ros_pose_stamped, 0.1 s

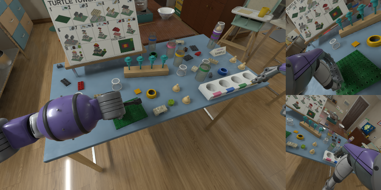R 387 -370 1022, 0 0 -100, 100 8 0, 96, tips 15 -12 123, 21 106 124, 4 106 125, -13 107 122. L 458 116 816, 0 -3 -100, -90 -44 1, 58, tips 15 -10 124, 23 -83 125, 6 -84 125, -10 -42 56. Base. Head 0 52. Camera 159 0 1313, 61 0 -79, 0 -100 0
right_pose: {position: {x: 0.3875, y: -0.3699, z: 1.0220}, orientation: {x: 0.676, y: 0.736, z: 0.000, w: 0.001}}
right_gripper: {position: 0.0960}
right_thumb: {thumb_x: 0.0151, thumb_y: -0.0121, thumb_z: 0.1230}
right_index: {index_x: 0.0211, index_y: 0.1057, index_z: 0.1242}
right_middle: {middle_x: 0.0040, middle_y: 0.1064, middle_z: 0.1253}
right_ring: {ring_x: -0.0125, ring_y: 0.1068, ring_z: 0.1216}
left_pose: {position: {x: 0.4582, y: 0.1161, z: 0.8160}, orientation: {x: 0.848, y: -0.530, z: 0.008, w: 0.011}}
left_gripper: {position: 0.0583}
left_thumb: {thumb_x: 0.0151, thumb_y: -0.0101, thumb_z: 0.1244}
left_index: {index_x: 0.0235, index_y: -0.0833, index_z: 0.1252}
left_middle: {middle_x: 0.0062, middle_y: -0.0837, middle_z: 0.1250}
left_ring: {ring_x: -0.0101, ring_y: -0.0423, ring_z: 0.0556}
base: {forward: 0.0000, left: 0.0000, turn_left: 0.000}
head: {pan: 0.001, tilt: 0.908}

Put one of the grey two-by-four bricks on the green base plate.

right_pose: {position: {x: 0.3875, y: -0.3699, z: 1.0217}, orientation: {x: 0.676, y: 0.736, z: 0.000, w: 0.000}}
right_thumb: {thumb_x: 0.0149, thumb_y: -0.0120, thumb_z: 0.1231}
right_index: {index_x: 0.0211, index_y: 0.1056, index_z: 0.1243}
right_middle: {middle_x: 0.0039, middle_y: 0.1063, middle_z: 0.1253}
right_ring: {ring_x: -0.0126, ring_y: 0.1067, ring_z: 0.1216}
left_pose: {position: {x: 0.4592, y: 0.1173, z: 0.8099}, orientation: {x: 0.848, y: -0.530, z: 0.006, w: 0.007}}
left_gripper: {position: 0.0438}
left_thumb: {thumb_x: 0.0163, thumb_y: -0.0304, thumb_z: 0.1223}
left_index: {index_x: 0.0227, index_y: -0.0732, index_z: 0.1247}
left_middle: {middle_x: 0.0061, middle_y: -0.0751, middle_z: 0.1239}
left_ring: {ring_x: -0.0101, ring_y: -0.0419, ring_z: 0.0563}
head: {pan: -0.001, tilt: 0.906}
